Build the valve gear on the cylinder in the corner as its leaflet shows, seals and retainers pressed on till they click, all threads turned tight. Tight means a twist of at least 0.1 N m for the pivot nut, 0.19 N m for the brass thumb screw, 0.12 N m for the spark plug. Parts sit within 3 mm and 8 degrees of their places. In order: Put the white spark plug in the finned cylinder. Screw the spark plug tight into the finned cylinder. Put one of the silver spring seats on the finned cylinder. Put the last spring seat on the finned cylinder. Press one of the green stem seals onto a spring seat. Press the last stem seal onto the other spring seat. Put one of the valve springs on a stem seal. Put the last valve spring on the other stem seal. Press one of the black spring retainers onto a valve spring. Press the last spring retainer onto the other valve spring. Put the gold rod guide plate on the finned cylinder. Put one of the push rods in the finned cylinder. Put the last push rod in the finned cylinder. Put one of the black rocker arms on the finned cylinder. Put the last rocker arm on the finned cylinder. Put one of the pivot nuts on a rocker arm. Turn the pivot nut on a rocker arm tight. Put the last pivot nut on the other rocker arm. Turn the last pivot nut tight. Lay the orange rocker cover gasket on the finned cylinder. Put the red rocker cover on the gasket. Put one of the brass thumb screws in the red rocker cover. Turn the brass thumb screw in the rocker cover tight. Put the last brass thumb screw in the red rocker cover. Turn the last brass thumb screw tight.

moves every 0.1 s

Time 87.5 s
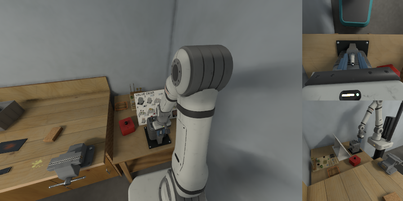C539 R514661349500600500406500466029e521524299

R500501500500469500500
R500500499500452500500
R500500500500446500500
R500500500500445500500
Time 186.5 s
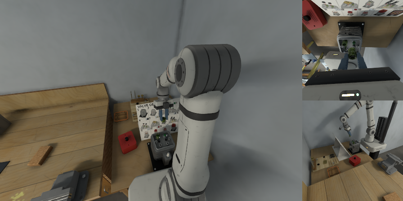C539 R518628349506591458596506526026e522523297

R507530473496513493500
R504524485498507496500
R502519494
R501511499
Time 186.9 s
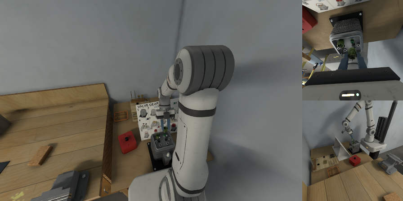C539 R520639342507588453599500514026e522525301

R500504500
hold
hold
R501502500
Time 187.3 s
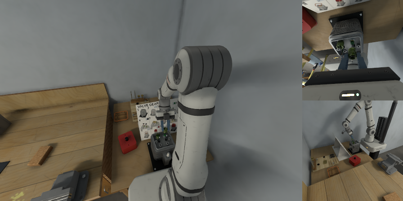C539 R520641342507588454599500514026e522525301

R501506499
R501510499
R501513500
R500517500
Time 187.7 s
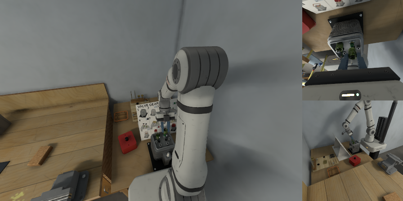C539 R520644341507588454599500514026e522526304

R500519500
R500518500
R500515500
R500511500
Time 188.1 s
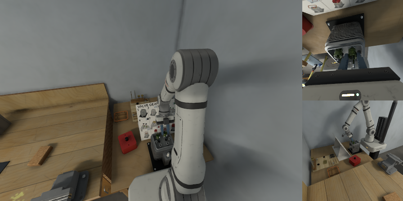C539 R520651341507588453599500514026e522528310

R500507500
R500504500
hold
hold
R500501500500500500510
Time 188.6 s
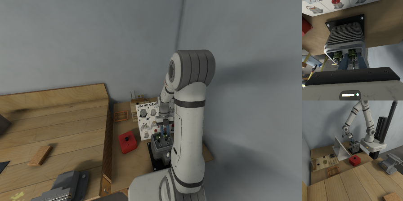C539 R520654342507588454599500514026e522529311

R500501500500500500508
hold
hold
hold
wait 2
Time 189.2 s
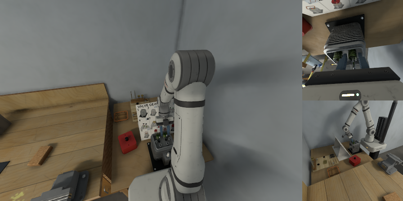C539 R520654342507588454599500514034e522529312

hold
R500490499
R500479501
R498469507501497501500
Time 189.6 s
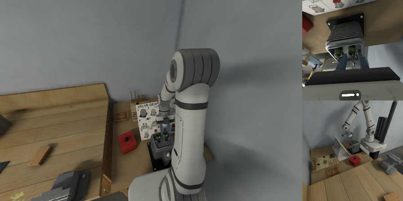C539 R520648342507588454599500514034e522528308

R496463516502494503500
R493461532504489506500
R490461545506484508503
R487464553507479509500
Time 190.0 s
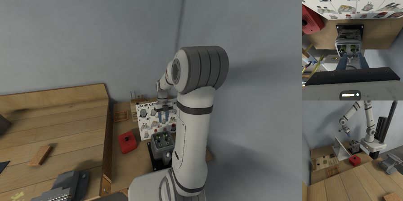C539 R517632356506592461594507532037e522525303

R486468556507477509500
R486473558508475509500
R485477561508473509500
R484483562508471508500
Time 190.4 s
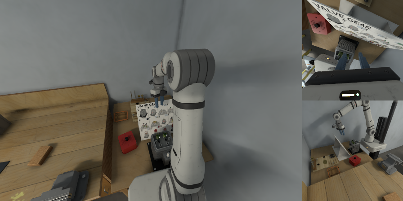C539 R511620381506596474574513566037e520528309

R483489563509470507500
R483498564509468506500
R483506564509467505500
R483516562508467503500
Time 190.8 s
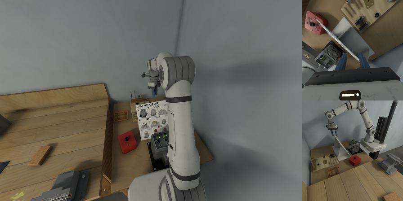C539 R504620407507599489536508593037e516536323

R483524560507467502500
R484532556506468501500
R486540552506470500500
R487546547505472499500
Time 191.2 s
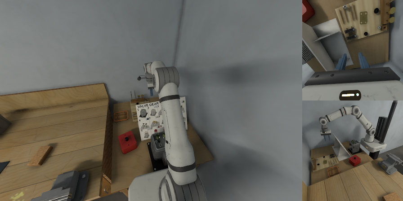C539 R498634430509600500492501600037e512551340

R488550542504474498500
R489555537503477498500
R490558533502480498500
R492560528501484498500
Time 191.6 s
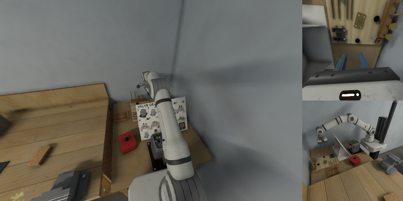C539 R494656445511599505461500592037e507570353

R494561523501487498500
R496555515501491499500
R497545509501494500500
R499534504
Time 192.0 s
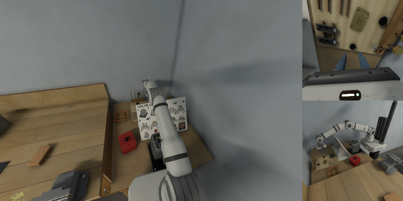C539 R492677451512599507450500587037e505588361

R500525501
R500513500
hold
hold
hold
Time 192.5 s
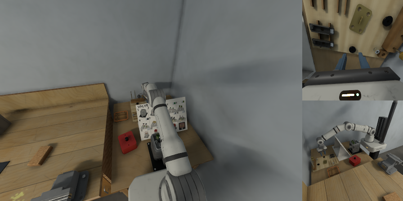C539 R492682451512599507450500587037e505592362

R501507500500499499500
R502514500
R501518500
R500516500
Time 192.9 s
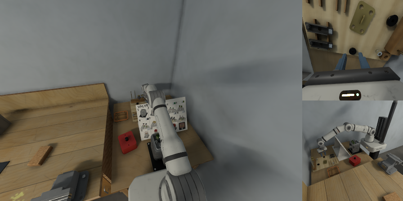C539 R493687451513599507449500586037e505595363

R500513500
R500510500
R500507500
R500504500
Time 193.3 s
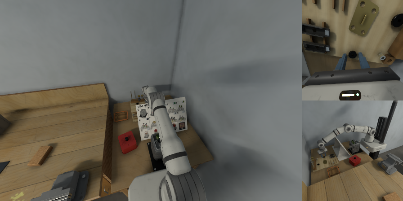C539 R493692452513599507449500586037e505598364

R500502500
hold
hold
R500500499500500500463
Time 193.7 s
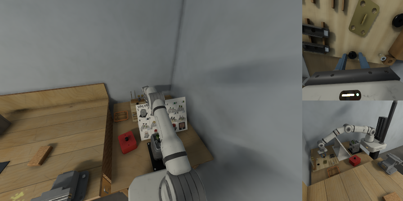C539 R493692452513599507449500586037e505598364

hold
hold
R500499500
hold
hold
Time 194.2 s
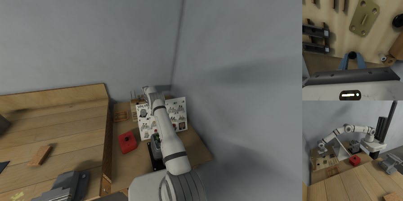C539 R493692452513599507449500586025e505598364

hold
hold
R500490500
R500478499
R501464497501501500500
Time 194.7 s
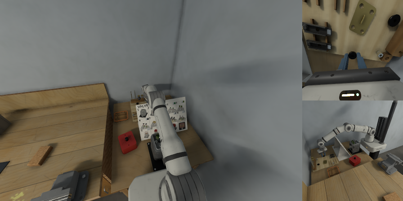C539 R493686451512599507449500586025e505595363

R501455493501503500500
R502445488501505501500
R502439482502507501500
R503437477502509501500
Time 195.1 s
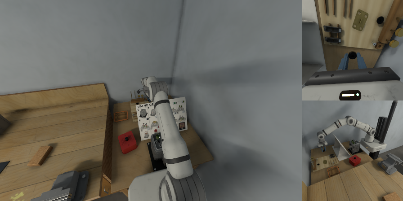C539 R493663446512599510457496590025e506576356

R504439473502511501500
R505442469502513502500
R505443464502514502500
R505446459502515502500
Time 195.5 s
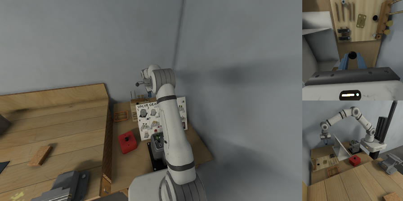C539 R495639432511599511475492596025e509554342

R506451455501516502500
R508457450500517502500
R509463446500518503500
R509471441499519502500
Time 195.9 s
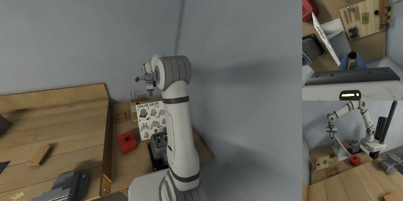C539 R499622411510599511500489599025e513535321

R510479438498519502500
R510489436497519501500
R511497434497519501500
R511506434497517501500
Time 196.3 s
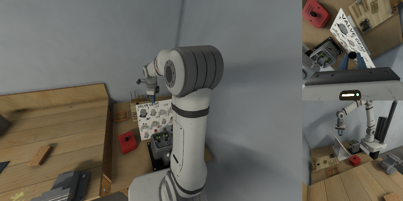C539 R503618384510599506527492596025e517525300

R510512435496516500500
R510519437495515500500
R510525439495514500500
R510530441496513499500
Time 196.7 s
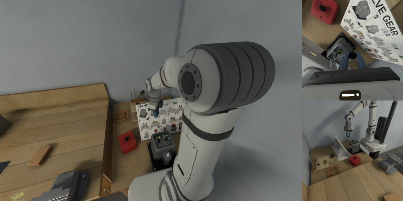C539 R506627357511599498546497589025e521520283

R509533445496511498500
R507532455496508499500
R506529466497506499500
R504524480
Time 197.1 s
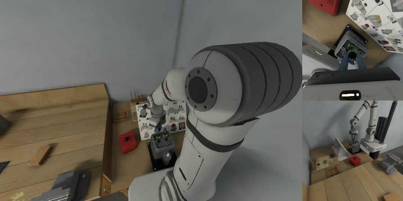C539 R509640340512599493556499583025e522520278

R501519492499501500500
R500511499
R500504500
hold
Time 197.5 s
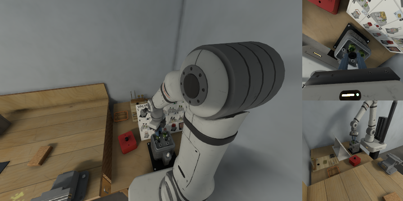C539 R509644339512599492556500583025e521520281

hold
R499503501500501500500
R499507500
R499510500
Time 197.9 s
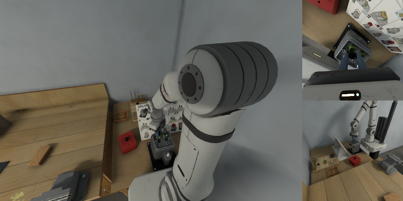C539 R509646339512599492557500582025e521520283

R499511500
R500511500
R500509500
R500505500
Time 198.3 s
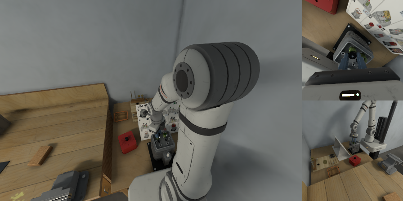C539 R509650339512599492557500582025e519521287

hold
hold
R500501500500500500510
R500501500500500500509
hold
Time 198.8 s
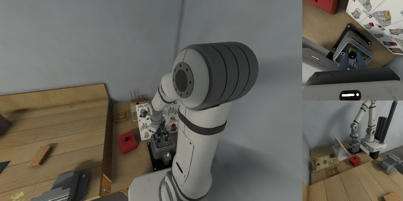C539 R509650339512599492557500582030e519521287

hold
hold
hold
R502496499
R504489498
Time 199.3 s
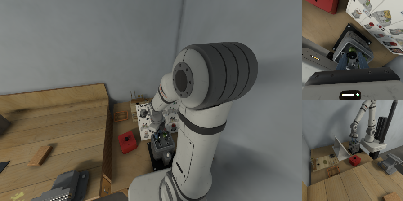C539 R509650339512599492557500582034e520521286

R504488497
R502493498
hold
R502498499500500500479
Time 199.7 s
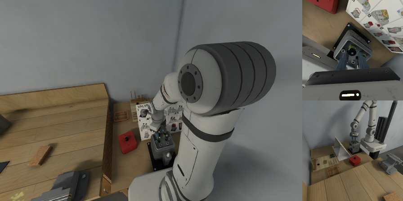C539 R510647338512599492557500582034e521520283

hold
hold
R503499500499499499500
hold
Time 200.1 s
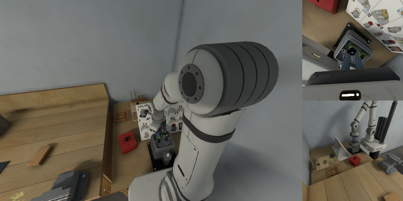C539 R510647338511599492557500582014e521520283

R501500500
R501501500
R501503500
R501505500
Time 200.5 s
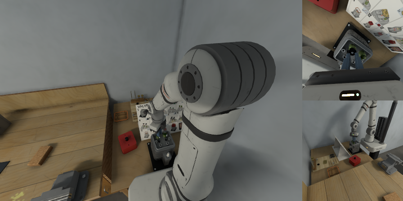C539 R510647338512599492557500582013e521520283

R501506500
hold
R500502499
hold
hold
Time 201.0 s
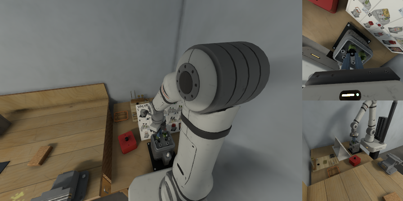C539 R510649339512599492557500582013e520521284

R500505499
R500508499
R500510499
R500511499
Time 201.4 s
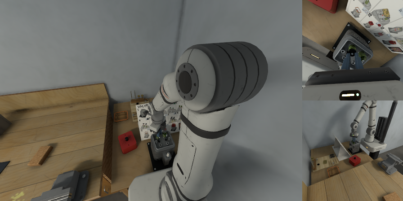C539 R510649339512599492557500582013e520521285

hold
hold
R500502499
R498493500499499500500
R485485505500494500500
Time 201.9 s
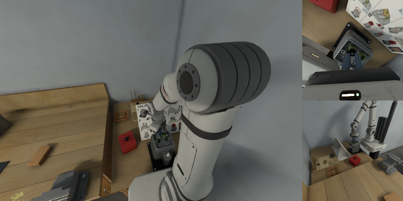C539 R510648338512599492556500583013e521520283

R469482510500488500500
R454486518500482501500
R445491525500478501524
R443495530500475501500
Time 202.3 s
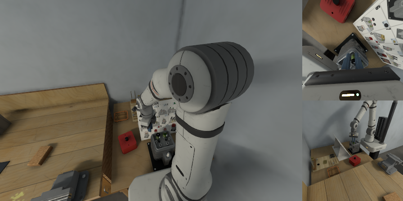C539 R492642346513599495535500594013e516521287

R443498533501474501500
R446500537501473501500
R449501541502472500500
R452503546503471500500
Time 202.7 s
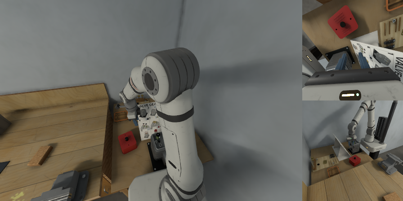C539 R470641361514599501497499600037e504527299

R456505549503470500500
R461507552504470500500
R466509556505470499500
R471511559505470498500
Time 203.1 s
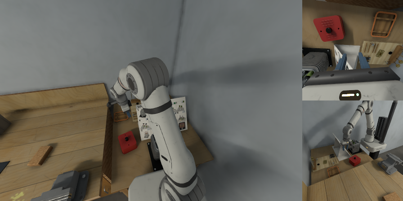C539 R453644382513599512455495589037e492536313

R477513561506470498500
R484515562507470498500
R489517563508471497500
R495519564508473496500
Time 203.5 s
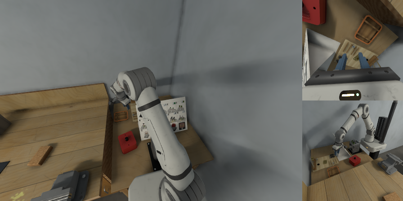C539 R445650408509597524422492562037e486548327

R499521564509474496500
R505522563510475496500
R509523562510476496500
R513524561510478496500
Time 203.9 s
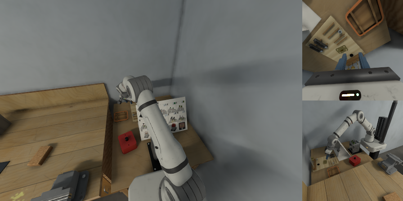C539 R447660433504593538405493529037e485562340

R517526560510479496500
R520528557511480496500
R522528553511482496500
R521526544510486497500
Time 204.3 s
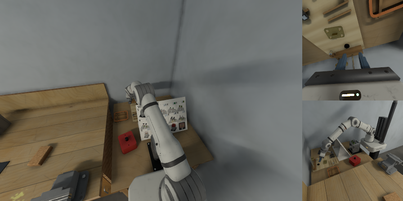C539 R454671457498587550400497500037e489578352

R518524534508489498500
R512521521505494499500
R507518510503497499500
R503510503
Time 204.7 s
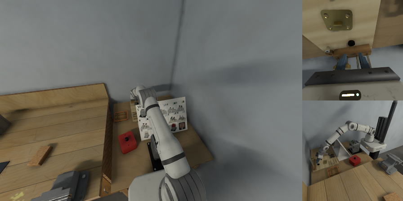C539 R459681466494583555401500489037e492588357

R502503501
hold
hold
R500507499500501501500
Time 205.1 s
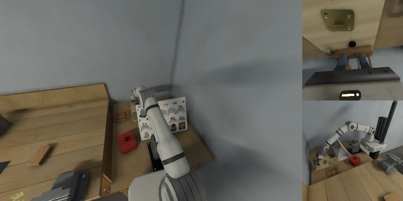C539 R459681467494583556401501489037e492588357

R500514499
R500517499
R499515500
R499512499
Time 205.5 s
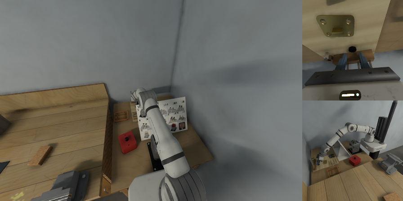C539 R459688466494583556401500489037e492592358

R500510499
R501507499
R501505500
R500502500
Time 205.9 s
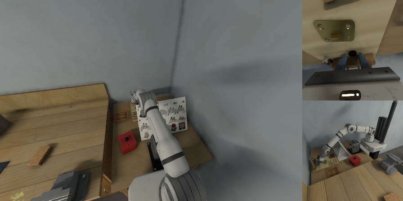C539 R459691466494583556401500490037e492594359

hold
hold
R500499500500500500463
hold
hold
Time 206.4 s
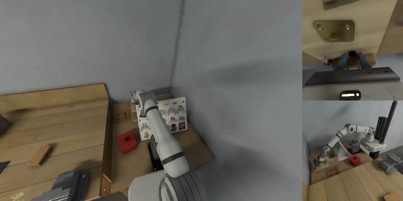C539 R459691466494583556401500490034e492595359

hold
hold
hold
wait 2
R500490499499501500500
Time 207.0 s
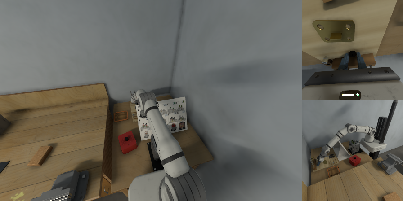C539 R459691466494583556401500490025e492595359

R501479498499502501500
R505466491498507504500
R510459484496514507500
R514449477494520510500
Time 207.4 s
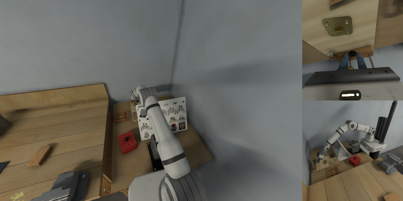C539 R461679463495584554400494500025e493583356

R516445471493524511500
R519444467492528512500
R520446465491530513500
R521448463490531513500
